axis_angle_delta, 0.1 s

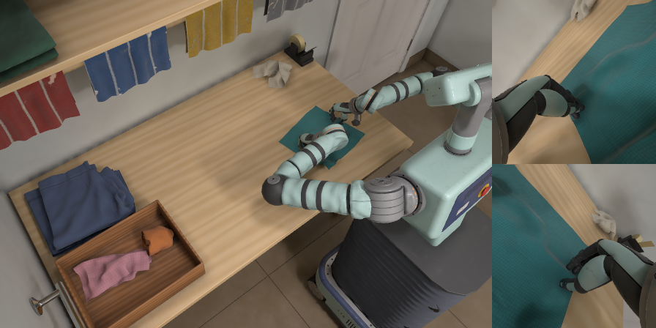R 498 -81 813, 1 0 -100, 98 18 1, 18, tips 12 22 105, 17 51 106, 3 54 105. L 464 112 812, 0 0 -100, -98 -18 0, 0, tips 11 -43 103, 18 -40 105, 3 -36 104. Base. Camera -104 854 2052, 44 -35 -83, -61 -79 2

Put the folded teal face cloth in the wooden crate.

right position: 0.0 0.0 -0.4; rotation: -0.02 -1.00 -0.07 0.2; gripper: 0.7; thumb: 0.0 0.7 -0.1; index: 0.0 -0.6 0.0; middle: 0.0 -0.5 0.0
left position: 0.0 0.0 -0.1; gripper: 0.0; thumb: 0.6 -3.0 -1.9; index: -0.3 2.2 -1.2; middle: 0.2 1.0 -0.6
base: 0.0 0.0 0.0
